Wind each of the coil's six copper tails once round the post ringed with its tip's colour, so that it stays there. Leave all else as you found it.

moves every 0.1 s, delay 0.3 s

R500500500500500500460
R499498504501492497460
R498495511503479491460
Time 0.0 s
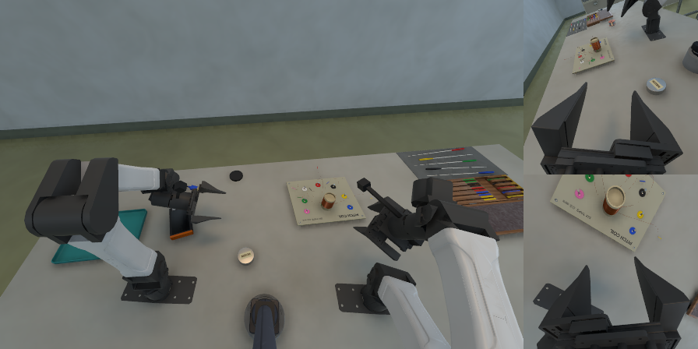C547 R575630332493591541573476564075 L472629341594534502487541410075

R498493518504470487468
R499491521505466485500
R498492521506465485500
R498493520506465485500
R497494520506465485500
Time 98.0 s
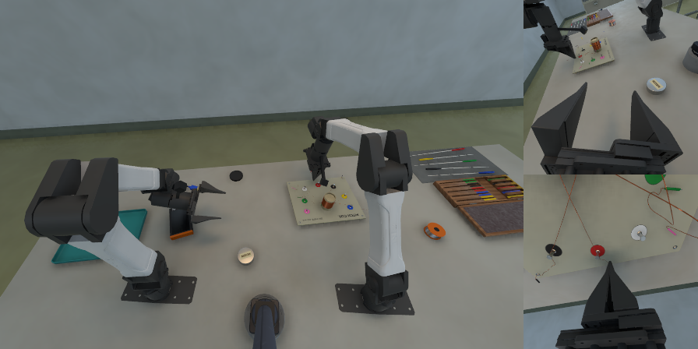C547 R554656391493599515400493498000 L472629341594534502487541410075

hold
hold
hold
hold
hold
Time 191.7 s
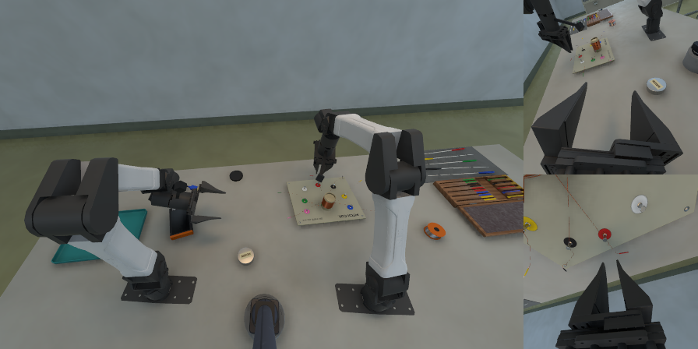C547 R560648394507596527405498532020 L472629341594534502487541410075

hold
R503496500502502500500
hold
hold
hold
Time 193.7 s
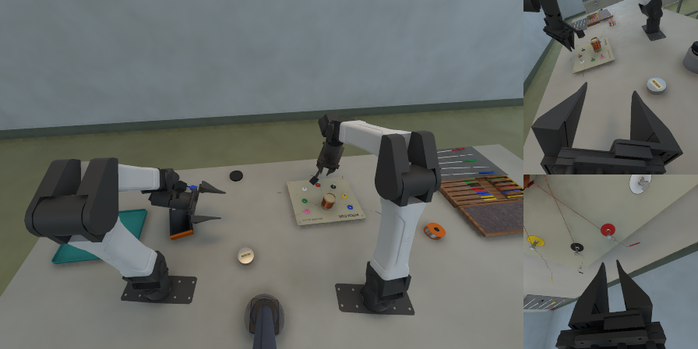C547 R565650394517593534416495554020 L472629341594534502487541410075

R499460499501497502500
R499459492500496503500
R499460483498494504500
R497467471497491506500
R495475463497489507500
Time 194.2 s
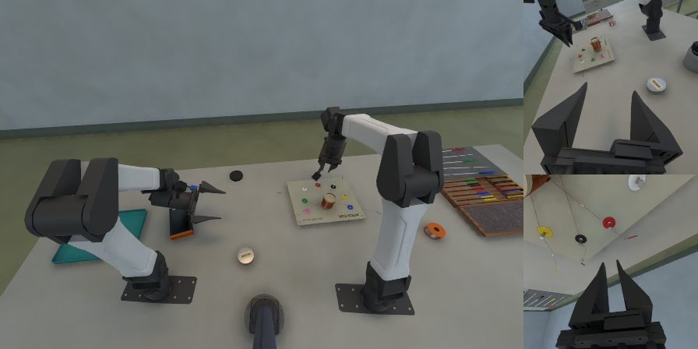C547 R564642393515593533415495552020 L472629341594534502487541410075

R494483458498489507500
R495490456497489507500
R496495458496490506500
R496497463496490506500
R498499474
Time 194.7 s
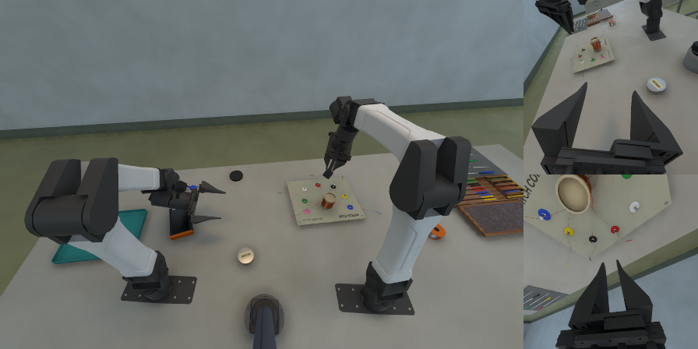C547 R562630380503596529409490541020 L472629341594534502487541410075

hold
R500499493500499501500
hold
R501498496
hold
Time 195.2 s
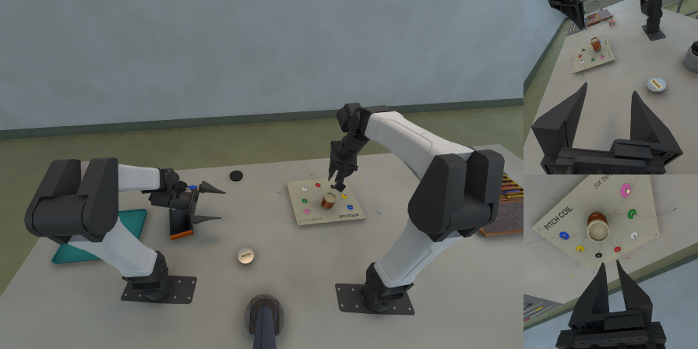C547 R561629367493597525406485530020 L472629341594534502487541410075

hold
hold
hold
hold
hold
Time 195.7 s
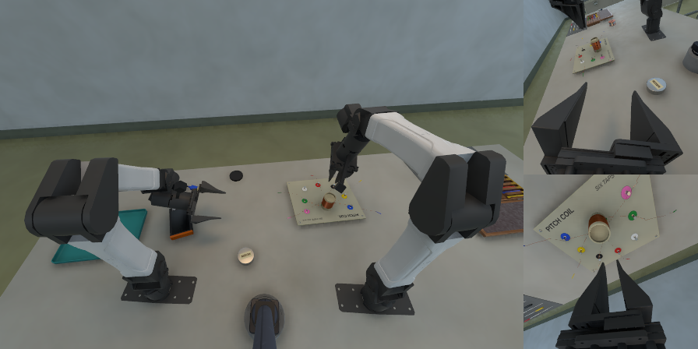C547 R561630367493597524406485530020 L472629341594534502487541410075

hold
hold
hold
hold
hold
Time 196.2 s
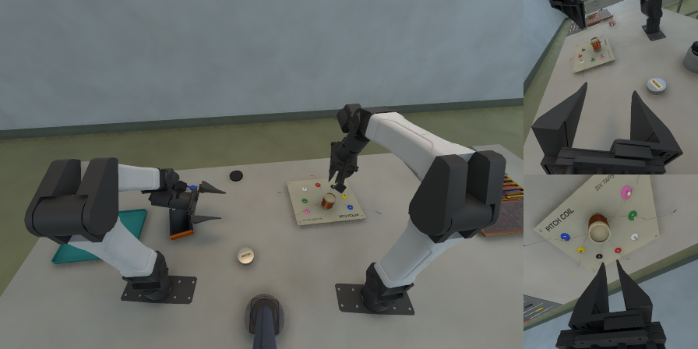C547 R561630367493597524406485530020 L472629341594534502487541410075

done
